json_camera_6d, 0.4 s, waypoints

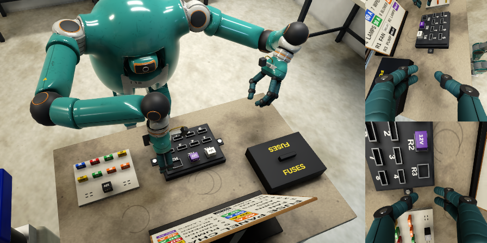R -62 122 824, 2 68 73, 33 69 -65, 31, tips 0 -24 145, 12 24 146, -12 24 146. L 250 -77 901, -44 84 34, -44 -52 73, 32, tips 0 25 145, 12 -24 147, -12 -24 147. Base. Camera 814, 1 -61 -79
{"right": {"position": [-0.062, 0.122, 0.824], "rotation": [0.944, -0.256, 0.208, 0.329, 0.689, -0.646], "gripper": 0.031, "thumb": [0.000, -0.024, 0.145], "index": [0.012, 0.024, 0.146], "middle": [-0.012, 0.024, 0.146]}, "left": {"position": [0.250, -0.077, 0.901], "rotation": [-0.787, -0.174, -0.591, -0.435, -0.522, 0.734], "gripper": 0.032, "thumb": [0.000, 0.025, 0.145], "index": [0.012, -0.024, 0.147], "middle": [-0.012, -0.024, 0.147]}, "base": [0.000, 0.000, 0.000]}

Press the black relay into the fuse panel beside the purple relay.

{"right": {"position": [-0.213, 0.164, 0.791], "rotation": [0.941, -0.260, 0.216, 0.338, 0.695, -0.635], "gripper": 0.031, "thumb": [0.000, -0.025, 0.145], "index": [0.012, 0.024, 0.146], "middle": [-0.012, 0.024, 0.146]}, "left": {"position": [0.250, -0.077, 0.902], "rotation": [-0.788, -0.173, -0.591, -0.435, -0.522, 0.733], "gripper": 0.032, "thumb": [0.000, 0.025, 0.146], "index": [0.012, -0.024, 0.146], "middle": [-0.012, -0.024, 0.146]}, "base": [0.000, 0.000, 0.000]}
